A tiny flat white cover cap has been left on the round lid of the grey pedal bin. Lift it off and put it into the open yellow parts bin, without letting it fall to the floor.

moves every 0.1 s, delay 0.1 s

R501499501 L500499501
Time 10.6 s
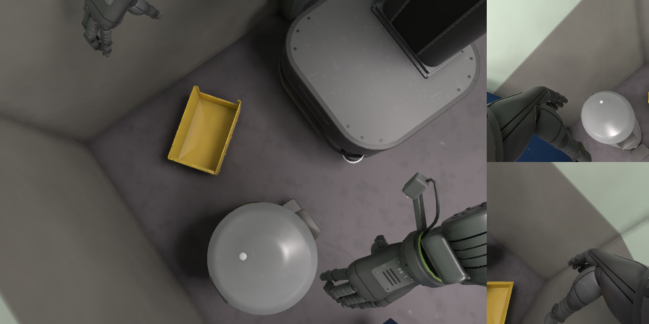C584 R451637316500600500419500441081t513490603i518589604m503590605r489590602l476588586e519584386 L536637230500600500581500559081t513510603i518411604m503410605r489410602l476412586e623583275

Rm500499500
Ri498500500m500484499r500491501l500498501
R500500500i496500500m500463488r500464495l502480506
Ri496500500m501453468r502447473l505455497 L501500500
Ri497500500m502465463r502457456l506449473
Rm501485474l503469461
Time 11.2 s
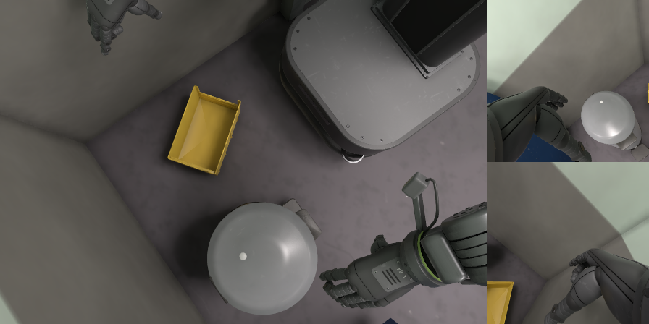C584 R451637316500600500419500441061t513490603i513589604m505538572r491534568l482535573e518584386 L536637230500600500581500559081t513510603i518411604m503410605r489410602l476412586e623583275

Rl502490471
Rm500499495l500500487
Rm500500496r500501496l501500495
R501501501r500500498l501500498 L500500501
R501505501r500500498l500500499e500505500 L500504501e499506500
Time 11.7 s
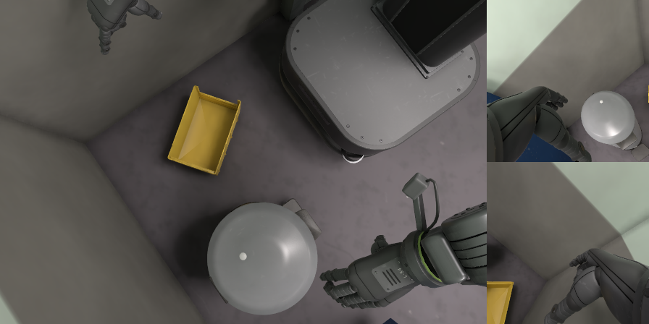C584 R451637316500600500419500441061t513489603i513589604m505537563r491533557l482533551e518584386 L536637230500600500581500559081t513510603i518411604m503410605r489410602l476412586e623583275

R501511501r500500499l500500499e500512500 L500511501e500512500
R500518501e499520500 L501518500e500520500
R500524500e499525500 L501525500e500525500
R500531500r500501499e500528499 L501531500e499528500
R500533500e500529498 L500534501e498529500
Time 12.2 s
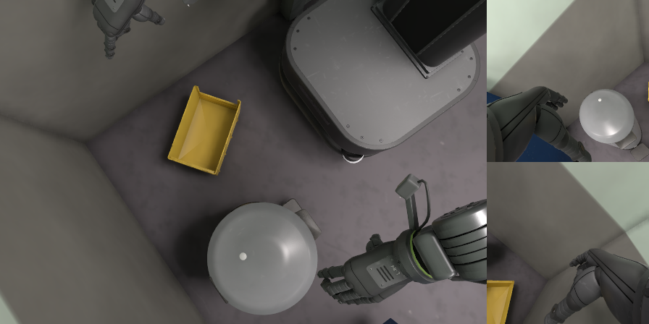C584 R451646316500600500419500441061t513489603i513589604m505537563r491534556l482533550e518591386 L536646230500600500581500559081t513510603i518411604m503410605r489410602l476412586e622590275

R501532501e500529499 L500532501e499529500
R501529501e500529499 L500529500e499529500
R501529501e500529500 L500528500e499529500
R500528501e500529499 L501528500e499529500
R500529500e500529499 L500529501e499529500
